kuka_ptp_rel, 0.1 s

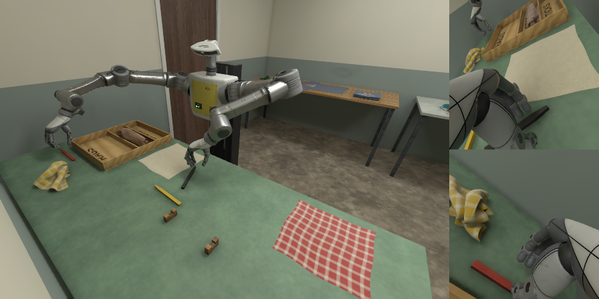R joints 91 52 -105 47 -68 40 -170, 854 -321 895, 0 0 -100, 100 1 0, 32, tips 15 26 134, 25 75 135, 6 75 135, -11 76 131. L joints 100 91 -111 124 122 -33 -38, 525 317 880, 0 -1 -100, -38 92 -1, 32, tips 15 -27 134, 25 -75 135, 7 -75 135, -11 -76 131. Torso joints 605. Base. Camera 1103 876 1410, -71 -50 -50, -59 80 3

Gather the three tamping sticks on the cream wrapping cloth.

R: PTP_REL {A1 -0.02, A2 -0.01, A3 -0.16, A4 0.04, A5 -0.10, A6 -0.06, A7 0.34}
R: GRIP(32.7)
L: PTP_REL {A1 0.29, A2 -1.06, A3 -0.36, A4 -1.22, A5 0.92, A6 0.11, A7 -0.70}
L: GRIP(31.8)
